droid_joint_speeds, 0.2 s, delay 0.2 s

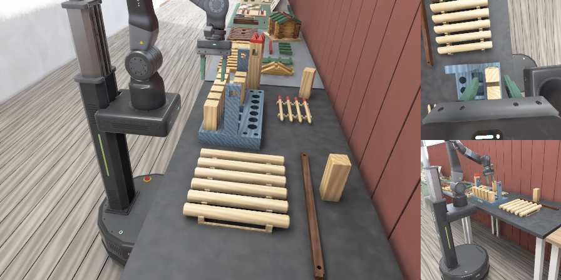R joints 3 7 114 -17 61 -83, 351 -134 1068, 0 -26 -97, -100 2 0, 57. Torso joints 477. Base. Camera 487 -1086 1454, -12 82 -56, 99 15 1

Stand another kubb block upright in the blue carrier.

[0.27, 0.39, -0.44, -0.10, -0.03, -0.28, 0.31, 0.000, 0.000, 0.000, 0.00]
